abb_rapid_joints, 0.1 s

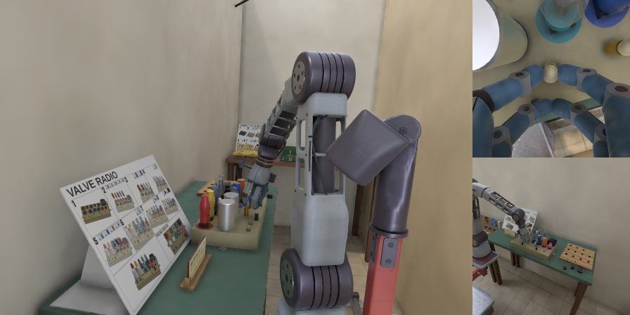R joints 72 1 120 14 51 27, 501 -392 80, 23 -8 -97, -30 -95 1, 11, tips 19 -14 146, 18 13 146, -18 6 143, -18 -6 143. Torso joints 217. Base. Camera 406 629 426, 15 -97 -18, -99 -16 4
MoveAbsJ [71.7,1.4,119.7,14.4,51.3,27.2], vmax, fine, tool0;
g_MoveTo 10.9;
Set_thumb [18.7,-13.8,146.0];
Set_index [18.4,13.2,145.9];
Set_middle [-18.4,6.5,142.8];
Set_ring [-18.4,-5.6,142.9];
Set_torso [217.3];
Set_base [0.0,0.0,0.0];

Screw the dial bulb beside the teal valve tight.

MoveAbsJ [70.9,0.5,120.5,13.3,50.1,34.5], vmax, fine, tool0;
g_MoveTo 11.6;
Set_thumb [18.7,-14.8,146.0];
Set_index [18.4,14.1,145.9];
Set_middle [-18.4,7.5,142.8];
Set_ring [-18.4,-6.6,142.9];
Set_base [0.0,-0.2,0.0];
